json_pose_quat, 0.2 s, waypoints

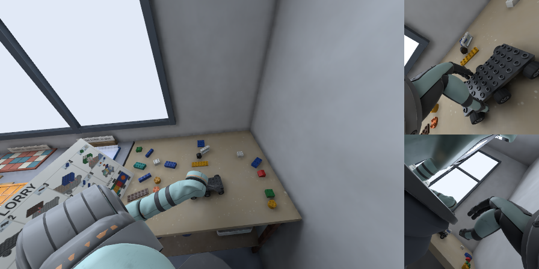R 197 -102 156, 29 82 -50, 17 47 87, 35, tips 13 16 104, 18 63 106, 4 64 105. L 340 317 33, 0 0 -100, -66 -75 0, 73, tips 12 3 105, 20 -82 106, 6 -82 105. Base. Head 40 35. Camera 102 57 623, 58 53 -62, 64 -77 -5
{"right": {"position": [0.197, -0.102, 0.156], "rotation": [0.084, 0.147, 0.854, 0.492], "gripper": 0.035, "thumb": [0.013, 0.016, 0.104], "index": [0.018, 0.063, 0.106], "middle": [0.004, 0.064, 0.105]}, "left": {"position": [0.340, 0.317, 0.033], "rotation": [0.002, -0.935, 0.355, 0.000], "gripper": 0.073, "thumb": [0.012, 0.003, 0.105], "index": [0.020, -0.082, 0.106], "middle": [0.006, -0.082, 0.105]}, "base": [0.000, 0.000, 0.000], "head": [0.698, 0.612]}

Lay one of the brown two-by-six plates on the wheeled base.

{"right": {"position": [0.198, -0.102, 0.156], "thumb": [0.013, 0.015, 0.104]}, "left": {"position": [0.340, 0.317, 0.036], "gripper": 0.072}}
